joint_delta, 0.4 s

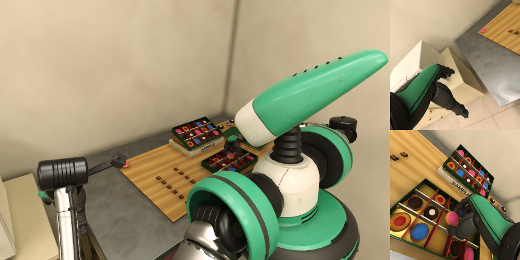R joints 90 90 -92 127 57 -51 45, 467 -320 61, 0 0 -100, 100 5 0, 22, tips 15 22 124, 15 73 125, 6 45 63, -10 42 56, -22 42 51. L joints -26 60 77 132 85 -97 13, 334 428 247, 0 0 -100, -100 0 0, 96, tips 15 12 123, 21 -106 124, 4 -106 125, -13 -107 122, -28 -104 102. Torso joints 204. Base. Camera -135 485 689, 66 -60 -45, -65 -76 6

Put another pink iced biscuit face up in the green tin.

R492502495506486506511502t500499500i500501500m500500500r500499500l500500501 B500500500
